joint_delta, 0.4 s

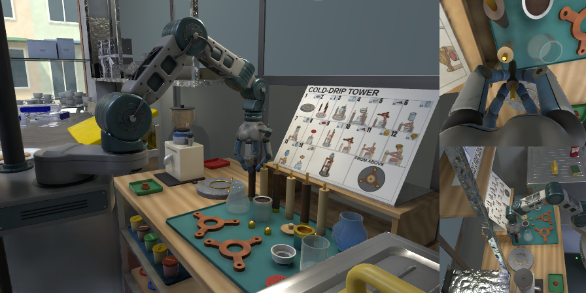R joints 35 -41 35 92 0 53 -123, 624 -53 886, 0 0 -100, -63 78 0, 22, tips 0 -21 157, 20 0 157, 0 20 157, -20 0 157. Torso joints 584. Base. Camera 19 -871 1192, 49 84 -23, 86 -50 0

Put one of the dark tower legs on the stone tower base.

R499501488498500513500484t500504498i491500497m500493497r508500497 B500500500
